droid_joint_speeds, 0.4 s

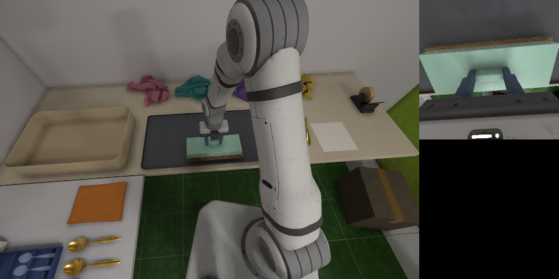R joints -31 35 121 -1 26 17, 438 224 871, -2 -2 -100, 26 -97 1, 49. Torso joints 540. Camera -7 163 1559, 55 10 -83, 18 -98 0

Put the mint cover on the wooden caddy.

[0.01, 0.00, 0.06, 0.03, -0.12, -0.03, 0.65, 0.000]
